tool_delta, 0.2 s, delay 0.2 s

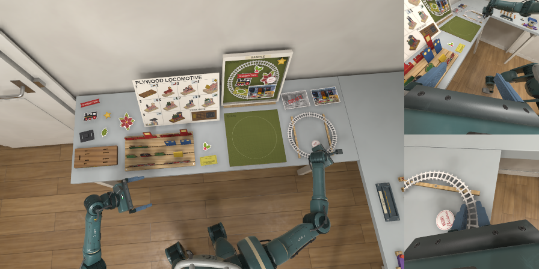R 649 1377 316, 56 78 28, 46 -1 -89, 22. L -251 1142 98, 78 55 28, 33 1 -94, 110. Base. Camera 1398, -1 96 29, 100 1 0

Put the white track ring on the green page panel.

R504488456500500500494
